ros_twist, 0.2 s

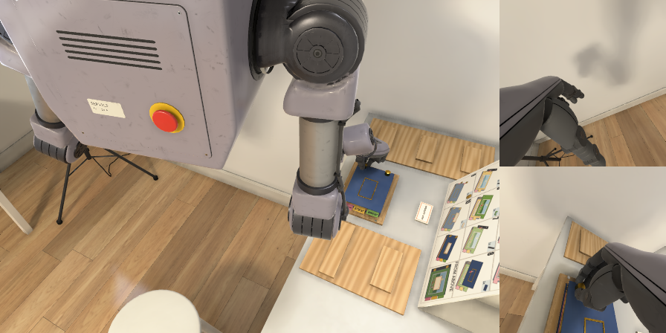R 435 -337 780, 4 -2 -100, 89 -45 4, 6, tips 13 37 123, 21 58 124, 5 58 124, -12 43 56, -28 40 51. L 487 387 893, 0 0 -100, -100 0 0, 96, tips 15 12 123, 26 -105 124, 5 -106 125, -16 -106 122, -40 -102 103. Base. Camera -405 -270 1619, 65 23 -73, 28 -96 -5

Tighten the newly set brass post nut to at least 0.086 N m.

right_twist: {linear: {x: 0.000, y: -0.001, z: 0.000}, angular: {x: -0.01, y: -0.03, z: -1.54}}
right_gripper: {position: 0.000}
right_thumb: {thumb_x: 0.003, thumb_y: 0.010, thumb_z: -0.010}
right_index: {index_x: 0.000, index_y: -0.007, index_z: 0.000}
right_middle: {middle_x: 0.000, middle_y: -0.005, middle_z: -0.005}
right_ring: {ring_x: 0.000, ring_y: 0.000, ring_z: 0.000}
right_little: {little_x: 0.000, little_y: 0.000, little_z: 0.000}
left_twist: {linear: {x: 0.000, y: 0.000, z: 0.000}, angular: {x: 0.00, y: 0.00, z: 0.00}}
left_gripper: {position: 0.096}
left_thumb: {thumb_x: 0.000, thumb_y: 0.000, thumb_z: 0.000}
left_index: {index_x: 0.000, index_y: 0.000, index_z: 0.000}
left_middle: {middle_x: 0.000, middle_y: 0.000, middle_z: 0.000}
left_ring: {ring_x: 0.000, ring_y: 0.000, ring_z: 0.000}
left_little: {little_x: 0.000, little_y: 0.000, little_z: 0.000}
cmd_vel: {linear: {x: 0.000, y: 0.000}, angular: {z: 0.00}}
